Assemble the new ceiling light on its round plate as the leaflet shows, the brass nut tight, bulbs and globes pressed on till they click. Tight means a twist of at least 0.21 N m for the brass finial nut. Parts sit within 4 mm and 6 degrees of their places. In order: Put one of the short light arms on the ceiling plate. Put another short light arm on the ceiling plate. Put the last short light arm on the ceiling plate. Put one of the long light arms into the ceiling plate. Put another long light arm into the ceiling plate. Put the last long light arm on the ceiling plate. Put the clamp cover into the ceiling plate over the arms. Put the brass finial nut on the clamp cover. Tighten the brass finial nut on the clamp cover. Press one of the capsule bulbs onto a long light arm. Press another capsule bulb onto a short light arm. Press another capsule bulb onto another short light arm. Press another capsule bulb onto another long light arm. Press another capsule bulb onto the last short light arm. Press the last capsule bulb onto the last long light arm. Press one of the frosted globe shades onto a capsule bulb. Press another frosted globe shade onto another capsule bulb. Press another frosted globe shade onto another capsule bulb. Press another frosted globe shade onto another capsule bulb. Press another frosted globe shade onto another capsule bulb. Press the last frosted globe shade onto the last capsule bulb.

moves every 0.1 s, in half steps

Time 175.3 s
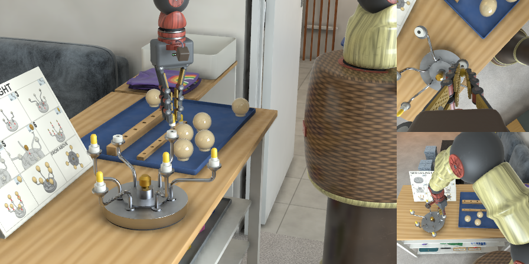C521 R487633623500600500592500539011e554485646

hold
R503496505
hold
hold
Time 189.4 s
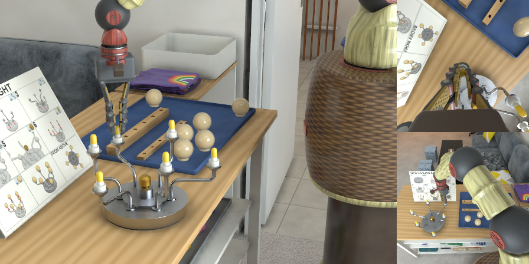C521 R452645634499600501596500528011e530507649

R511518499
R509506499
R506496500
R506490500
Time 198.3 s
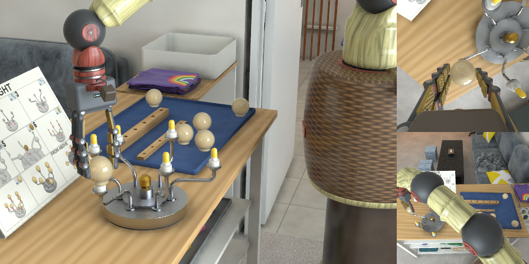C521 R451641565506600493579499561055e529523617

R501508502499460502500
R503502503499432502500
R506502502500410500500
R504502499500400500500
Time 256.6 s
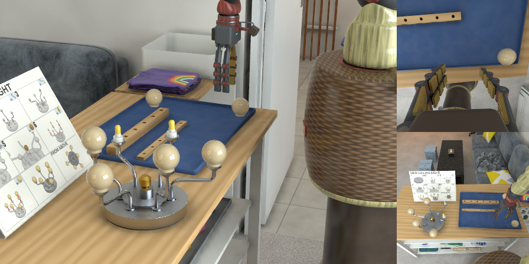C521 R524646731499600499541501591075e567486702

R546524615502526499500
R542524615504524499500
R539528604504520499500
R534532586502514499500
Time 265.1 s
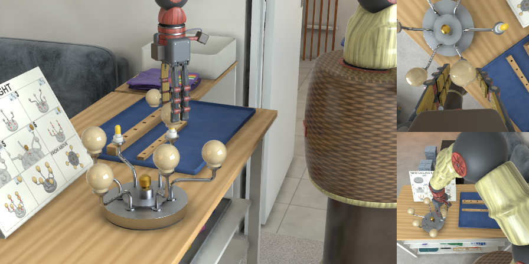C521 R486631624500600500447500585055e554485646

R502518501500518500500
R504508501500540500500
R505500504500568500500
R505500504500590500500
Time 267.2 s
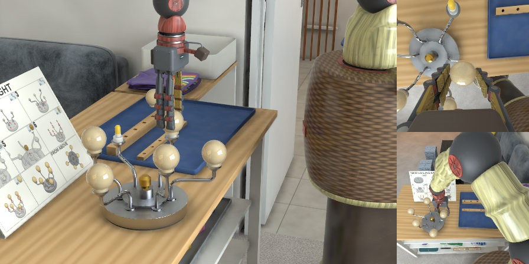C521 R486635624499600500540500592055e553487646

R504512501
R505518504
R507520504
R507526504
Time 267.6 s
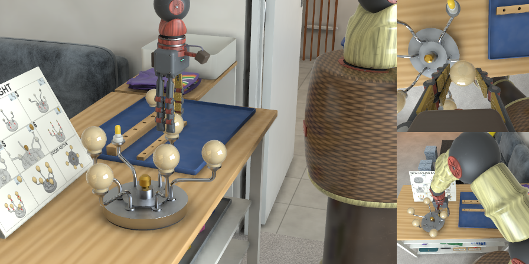C521 R486637624499600500540501592055e551488645

R507532504
hold
hold
R507518504
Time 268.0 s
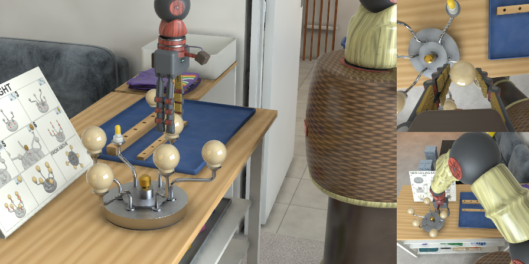C521 R486637624499600499540501592055e551488645

R505506504
R505496504
R505490504
R505488504
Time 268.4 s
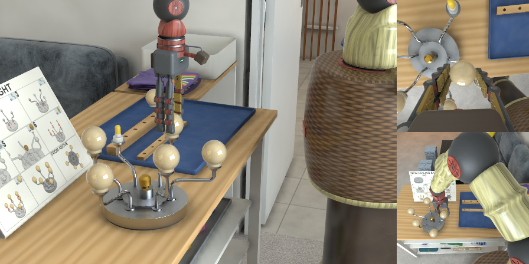C521 R486637624499600500540501592055e552488645

hold
hold
R505490504501500498519
hold
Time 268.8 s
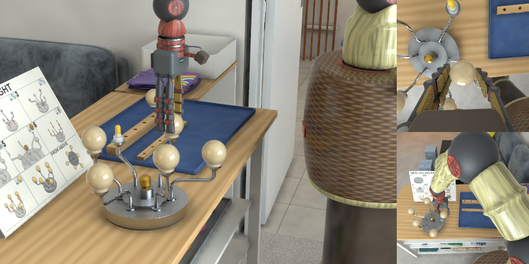C521 R486637624500600500540501592055e552487646

hold
R503486503
R503466503
R501446502500500500500
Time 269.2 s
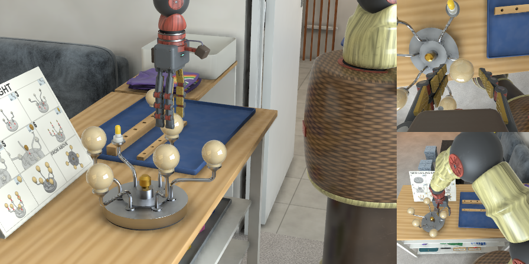C521 R487634624500600500540500592071e553486646

R500430506
R499428518500504500500
R494446548500508500500
R489472583501510498500
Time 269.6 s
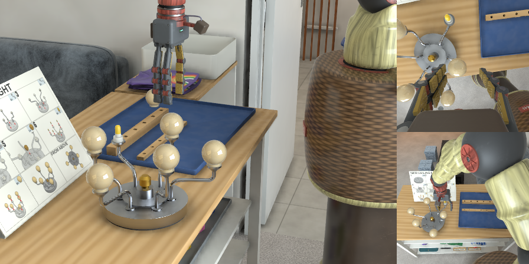C521 R486620631499600500543501590074e560479650

R486494607501512498500
R485510617500514500500
R486516619500516500500
R488516620502518501500
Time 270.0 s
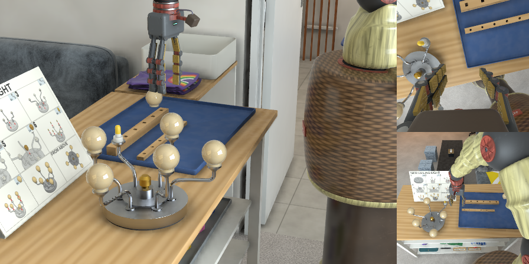C521 R482623656500600499553501585074e557479661

R488514620502520501500
R488514620502522501500
R486516621502522501500
R486518621502522501500
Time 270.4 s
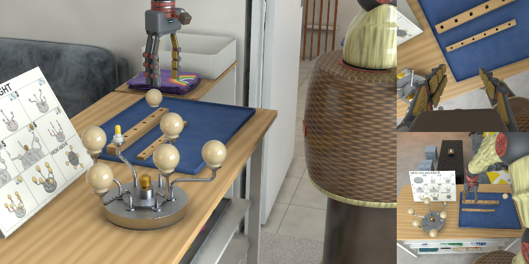C521 R478626682500600499566501575074e553483673

R486516621502522501500
R486514621504524501500
R486514619504524501500
R486516619502524501500
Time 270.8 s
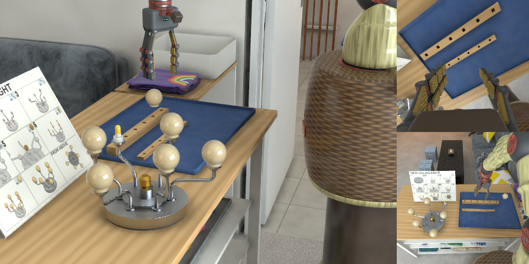C521 R475630708500600499578501562074e549488685

R485516619502524501500
R485516619502524501500
R485516619502524501500
R485516619504522501500
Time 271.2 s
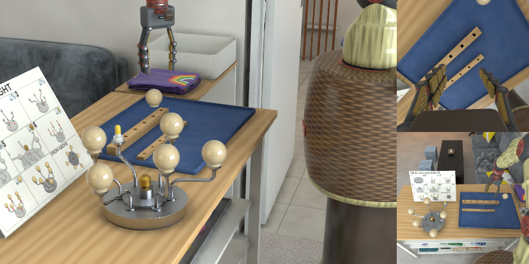C521 R471634734500600499588500547074e544496699

R485516619504522501500
R485514617502522501500
R485518617502520501500
R485520617502518501500
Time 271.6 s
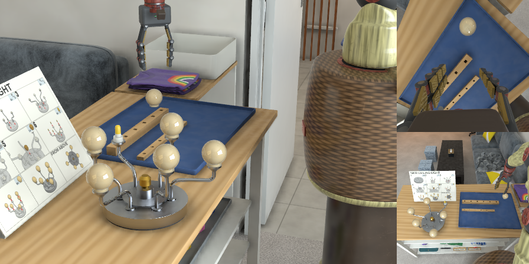C521 R467639761500600499595500532074e541507714

R487530611502518501500
R487542605504516501500
R488562586504514501500
R491574562503512503500
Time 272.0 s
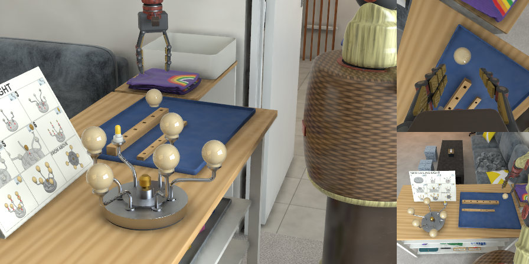C521 R464650782501600499598500521074e537524727

R496570532
R500550508502502501500
R501524496
R502506494
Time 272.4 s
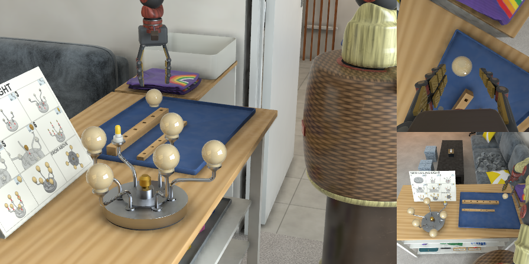C521 R464660785501600499598500519074e535534731

hold
hold
hold
hold
R502496494
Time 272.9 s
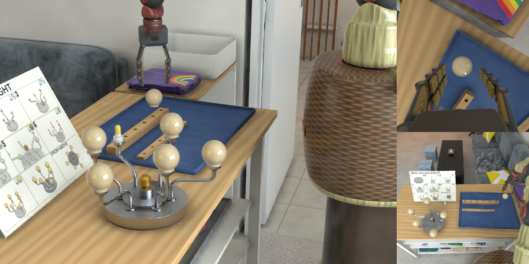C521 R464660785500600500598500519074e535534731

R500496492
hold
hold
hold
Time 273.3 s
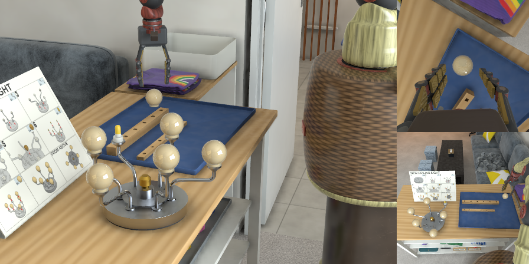C521 R463660785500600500598500519074e534534730

R502520499
R502546499
R503560497
R503550497501500502500
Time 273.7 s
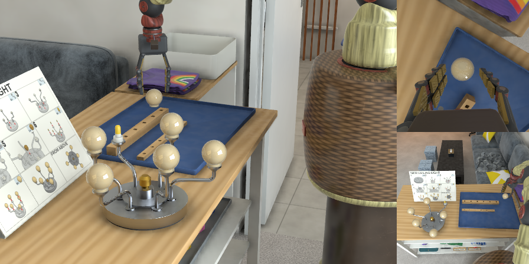C521 R463669785501600499598500519074e533541732

R503526497
hold
hold
hold
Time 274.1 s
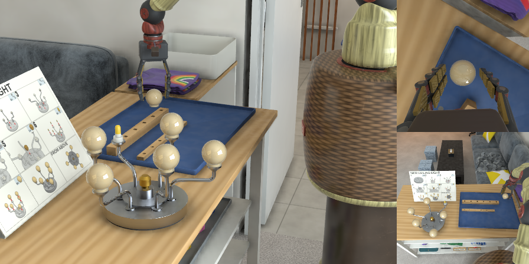C521 R463672785499600500598501519074e533542732

R502498499500500500471
R502500499
hold
hold
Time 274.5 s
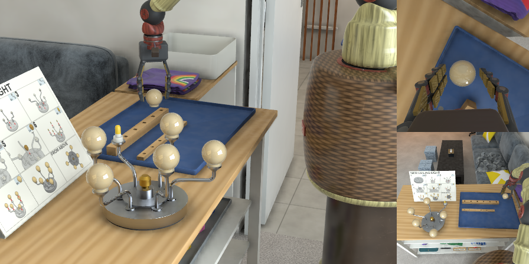C521 R463673785500600500598500519074e533543732

hold
hold
hold
hold
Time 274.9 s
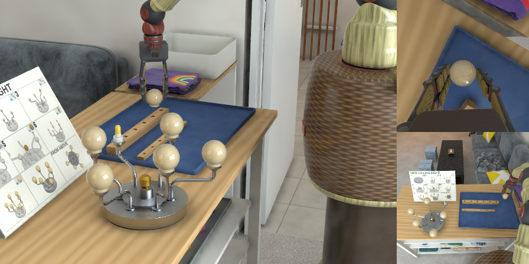C521 R464673785500600500598500519056e533543732

hold
hold
hold
R501492496
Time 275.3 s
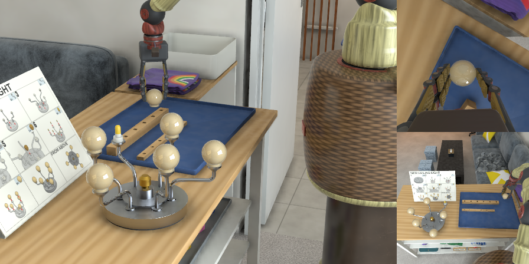C521 R464673785500600500598500519055e533543732

R501472496
R501448490500498500500
R499430462500494500500
R497428428500490500500
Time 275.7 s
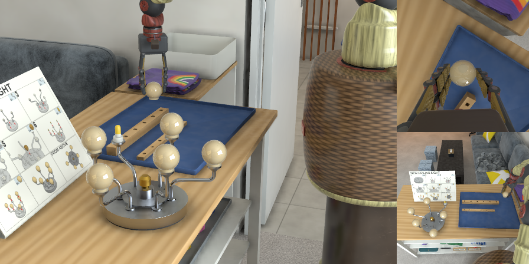C521 R463666783499600500598501520055e534534729

R493438400501488498500
R490452384501486498500
R489462379498484499500
R490462382498482499500
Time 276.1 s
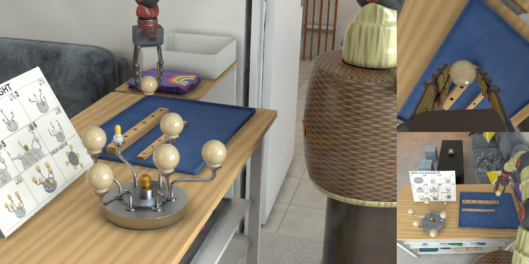C521 R461654758499600501595500531055e533519715

R491460384498480499500
R490460382498480499500
R491460380498478499500
R491462380498478499500
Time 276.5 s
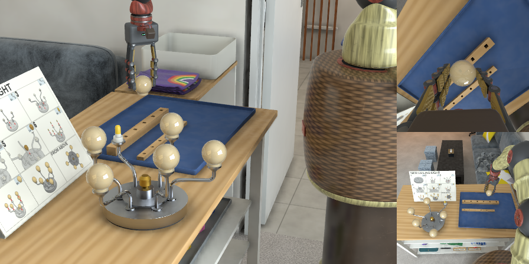C521 R458646732499600501589500546055e534508701

R491462380498478499500
R491462380498476499500
R489460379498476499500
R489460379498478499500
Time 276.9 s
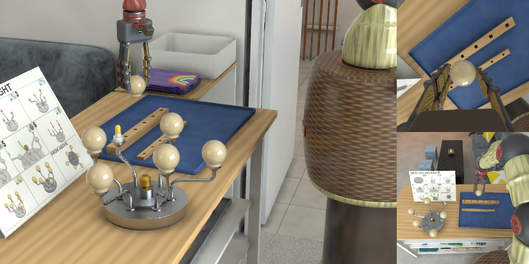C521 R456638706499600501579500561055e535501687

R488460381498478499500
R490462382498478499500
R488462383498478499500
R490462384498478499500
